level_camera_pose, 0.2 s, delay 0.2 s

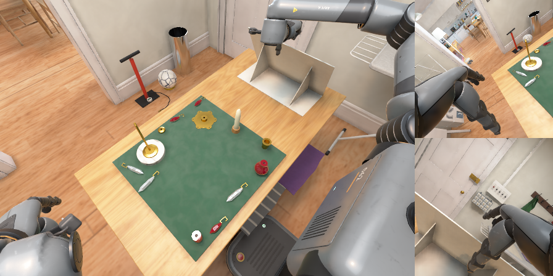R 310 469 770, 33 87 37, 57 -50 66, 70, tips 17 -13 122, 29 105 124, 6 43 77, -13 39 70. L -305 416 61, 0 100 0, 72 1 -69, 96, tips 17 13 122, 29 -106 123, 6 -107 125, -18 -107 121. Camera 762, -3 84 54, 100 3 0
R578617443533587537557450566070t500500500i500500500m500500500r500500500 L424604265500600500572501431096t500500500i500500500m500500500r500500500

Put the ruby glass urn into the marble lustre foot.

R575617436529589535560454566053t500512501i499487500m500501498r500501497
